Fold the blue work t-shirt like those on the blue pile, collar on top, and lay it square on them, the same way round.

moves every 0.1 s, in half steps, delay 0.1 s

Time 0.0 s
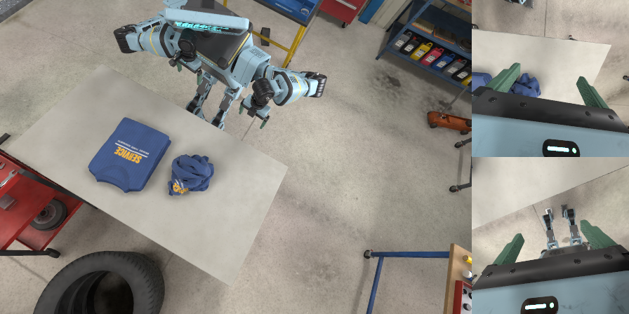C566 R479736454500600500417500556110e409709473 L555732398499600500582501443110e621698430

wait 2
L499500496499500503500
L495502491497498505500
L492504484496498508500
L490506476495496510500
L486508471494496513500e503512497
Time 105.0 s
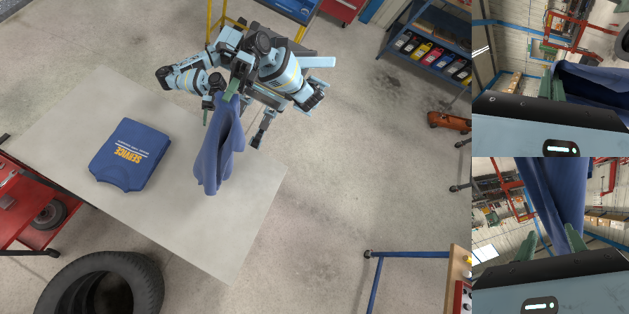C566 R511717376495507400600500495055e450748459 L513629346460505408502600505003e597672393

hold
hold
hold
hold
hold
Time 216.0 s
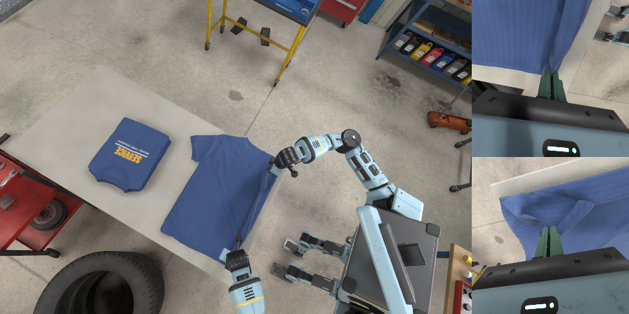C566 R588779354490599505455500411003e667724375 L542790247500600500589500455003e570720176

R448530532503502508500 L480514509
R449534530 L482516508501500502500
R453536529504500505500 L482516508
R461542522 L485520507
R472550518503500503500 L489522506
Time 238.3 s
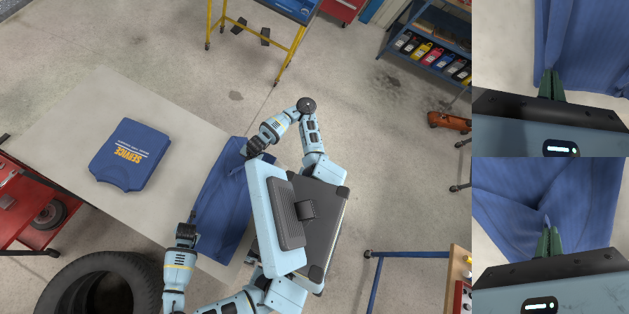C566 R563794367500600499589500455003e622729417 L493798271500600500589500454002e492722196

R506520498
hold
R500500500
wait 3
R498500501 L496502501 B499500500
R494500502 L494502502 B498500500
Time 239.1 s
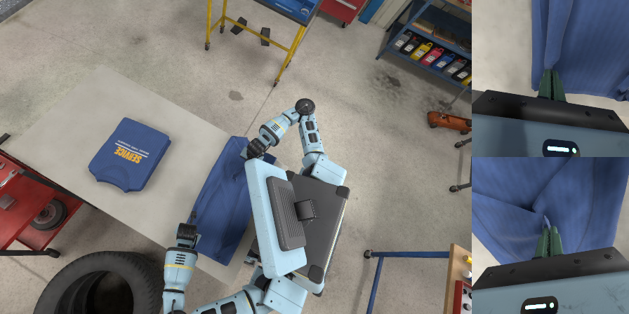C566 R564798367500600499589500455003e622730417 L493800271500600500589500454002e491723196

R492500503 L494500502 B496500500
R493500504 L492500503 B495500500
R491500505 L489500504e499492509 B494499500
R487500504 L485500507e498492507 B493499500
R484500508 L484500508 B491499500
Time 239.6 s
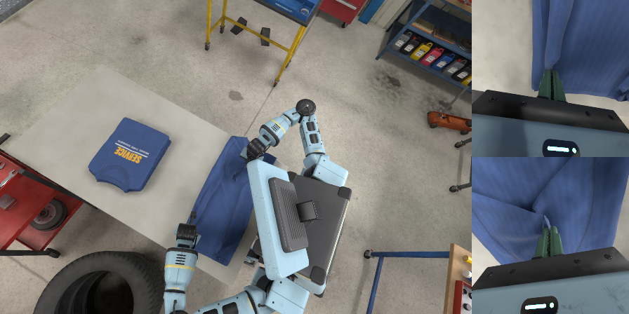C566 R564797367500600499589500455003e623730416 L493800270500600500589500454002e493722196

R482500508 L483502506 B490500500
R480498509 L479498507 B489500500
R478500510 L477500508 B488499500
R476500510 L476500510 B487499500
R477500512 L477500512 B486499500
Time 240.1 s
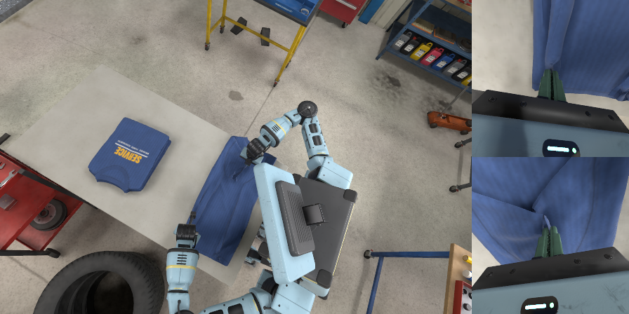C566 R564798367500600499589500455003e625730413 L493800270500600500589500454002e498722196

R474500511 L474500511 B486499500
R472500511e480492496 L472500511 B485499500
R470500512 L470498512 B484499500
R471500514 L470500512 B484499500
R470500512 L470500512 B484499500
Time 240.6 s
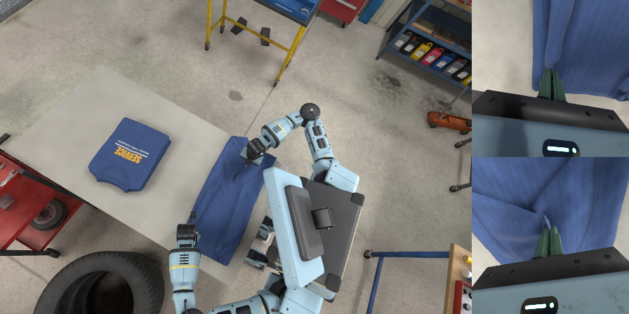C566 R564798367500600499589500455003e627729409 L493800271500600500589500454002e504723197

R471500514 L468500513 B483499500
R470500512 L468500513 B483499500
R470500512 L468500513 B483499500
R469500515 L468500513e497496522 B483499500
R469500515 L469500515 B483499500
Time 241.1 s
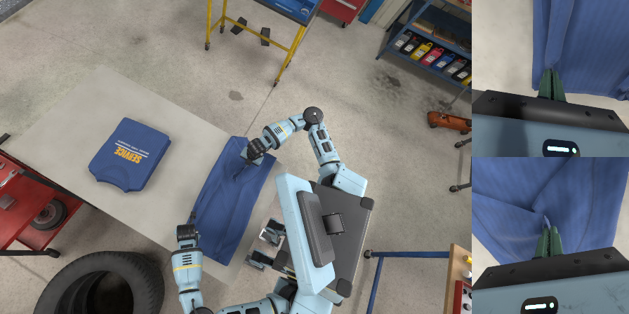C566 R564798367500600500589500455003e631729404 L493800271500600500589500454002e513724198

R469500515 L468498513 B483499500
R470502512 L472502511 B484499500
R470500512 L470500512 B484499500
R472500511 L472500511 B485499500
R474500511 L474500511 B485499500
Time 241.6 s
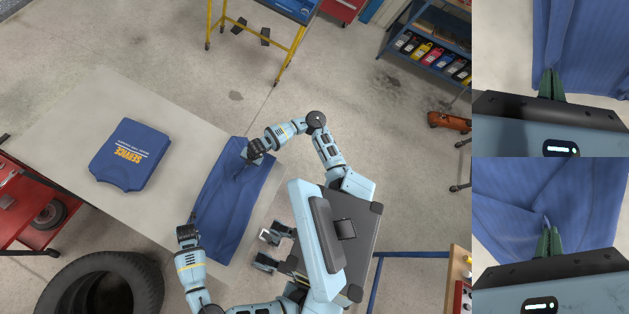C566 R564798367500600500589500455003e633729399 L493800271500600500589500454002e519724200

R476500510 L474500511 B486499500
R476500510 L476500510 B487499500
R479500511 L477500508 B488499500
R480500511 L479502507 B489499500
R482500508 L482500508 B490499500
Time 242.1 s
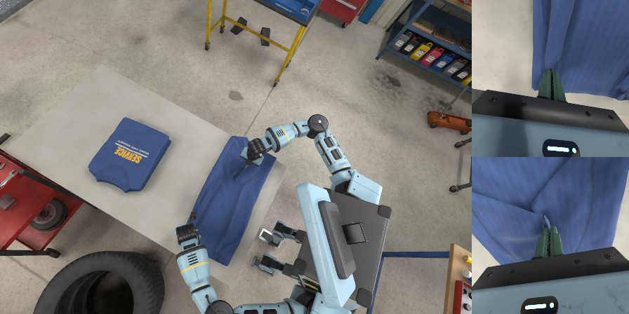C566 R564798367500600500589500455003e635730395 L493800271500600500589500454002e525726202

R483500506 L484500508 B491499500
R485500505 L485500505 B492500500
R489500504 L489502504 B493500500
R491500503 L491500503 B495500500
R493500504 L492500503 B496500500
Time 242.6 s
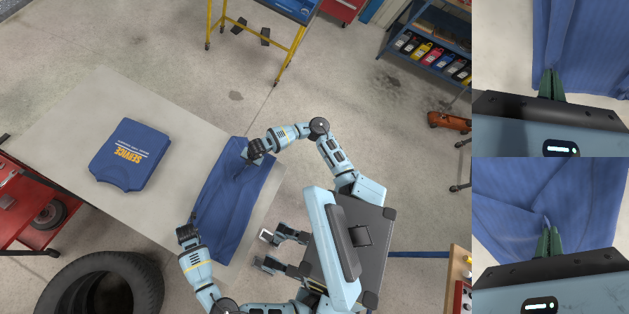C566 R564797367500600500589500455003e637730392 L494800270500600500589500454002e529727204

R495502504 L493500504
B499499500
R498500501
L500500500
hold
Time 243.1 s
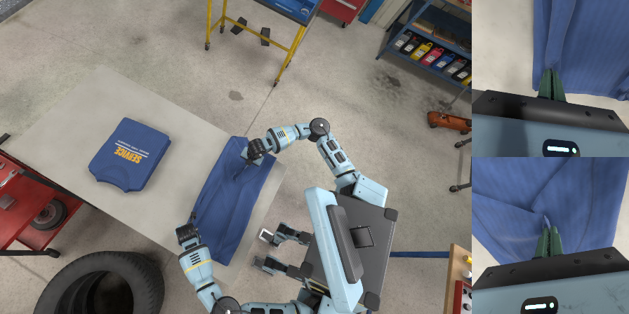C566 R564798367500600500589500455003e637730391 L494800271500600500589500454002e530727205

hold
hold
hold
R505500496504500505500 L500500500501500504500
R512500492506500511500 L500500500504500507500
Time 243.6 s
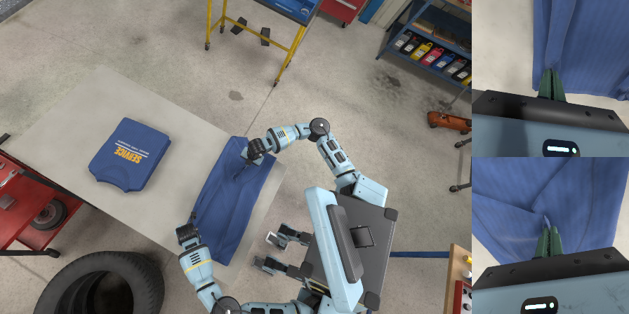C566 R564798367499600500589501455003e637730391 L494800271500600500589500454002e530727205

R516500490506500513500 L500500500505500509500
R515500489506500511500 L499500498506500511500
R513500489506500511500 L497500499506500511500
R513500489506500513500 L498500501505500509500
R516500490506502513500 L498500501503500509500
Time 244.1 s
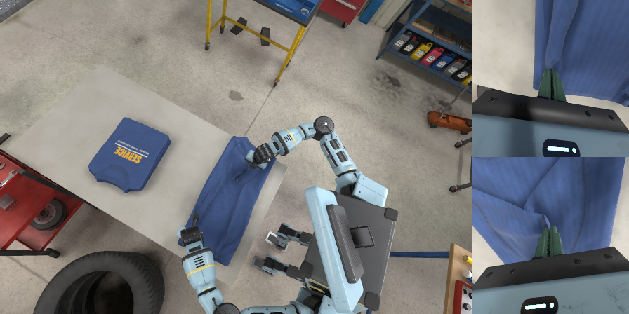C566 R568798364489599506589513455003e643730393 L493800271491599505588510454002e530726200

R515500489506502511500 L500500500503500509500
R515500489506500511500 L499498498505500509500
R513500489506500511500 L497500499505500509500
R509500495504500507500 L500500500
hold
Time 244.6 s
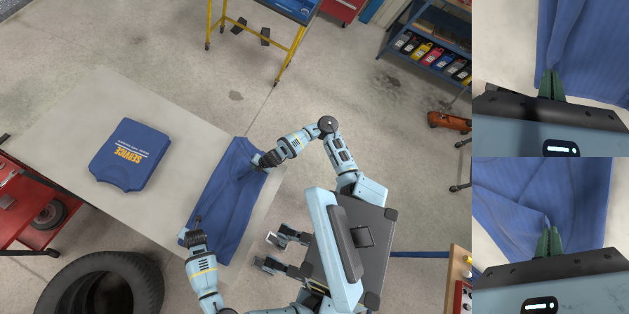C566 R572797361479597511586524456003e648730395 L493800271483598509587519455002e531725196

L500500500501500502500
hold
R499500498
hold
R505502496
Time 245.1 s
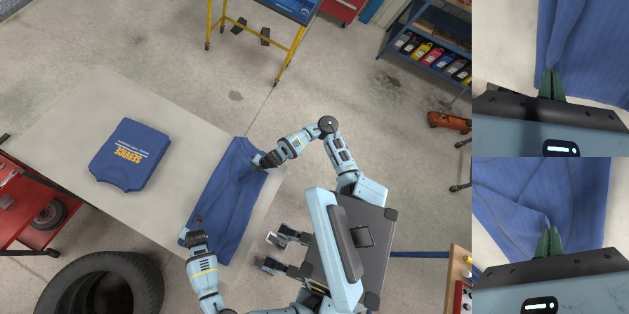C566 R572798361478597512586525456003e649731395 L493800271482598509587520455002e531725196

R510502492500500500510 L502502499500500500510
R513502494500500500508 L505502496500500500509
R509500495500500500512 L507500496500500500514
R508500497 L507498496
R507502496 L509498497
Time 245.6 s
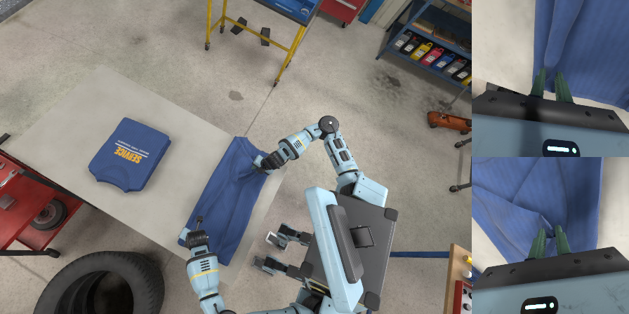C566 R574798360478597511586524456022e650731396 L494800270482598509587520455022e531725195

R514502491 L515500493
R518500485 L520498491
R522498484 L524498490
R521500482 L523498488500500500503
R521500482500500500503e504494501 L523500488
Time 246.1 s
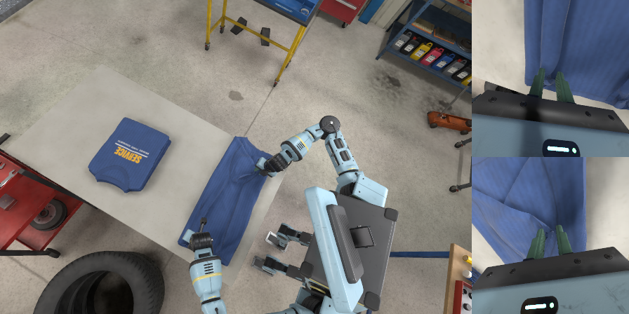C566 R579798357478597512586525456022e651731396 L499800268482598509587520455024e531724192

R520500483 L522500490
R520498485 L521500489
R520496485500500500504 L521494489500500500505
R512468492501500502500 L520464491501500502500
R503438497501500504505 L517432494502500506504e508464478
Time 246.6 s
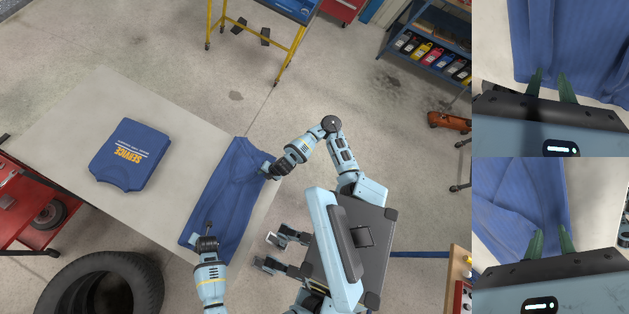C566 R584797352478597512586525456029e653731396 L505798265482598509587521455030e532724187

R498422501501500504500 L516416497504500507500e509456476
R498422501501500504504e506478500 L515416495504500507504e513460475
R496422501501500504500e506464498 L513416496504500507500e512464479
R498430501503500501500e506462498 L513426494502500506500e511470484
R496452501e502472499 L506448498502500506500
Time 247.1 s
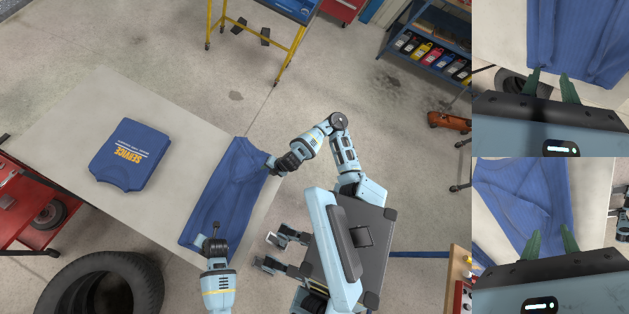C566 R584776353474596513585529456038e656723397 L509776263475596513585528456038e535714180

R500488500500500500500 L504486499
hold
hold
R500500500
B501504500
B503511500
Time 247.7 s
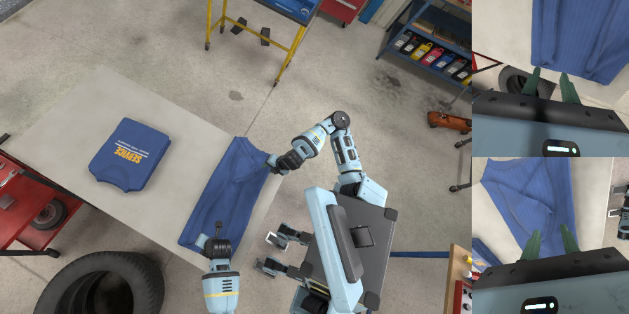C566 R583773353474596513585529456038e656720396 L509773263473595513585530456038e535711179

B506518500
B508525500
B509530500
B509532500
B509533500
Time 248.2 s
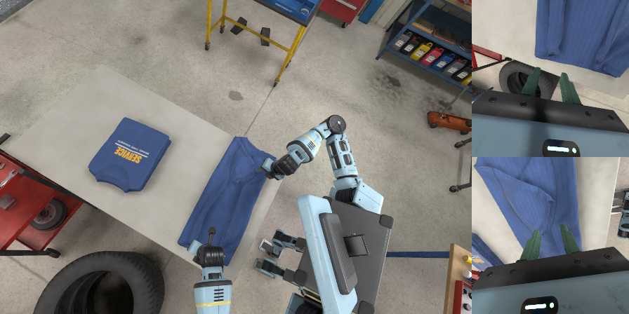C566 R576773345474596513585529456038e649720389 L502773255473595513585530456038e528711171

B509532500
B509528500
B508523500
B505517500
B503510500
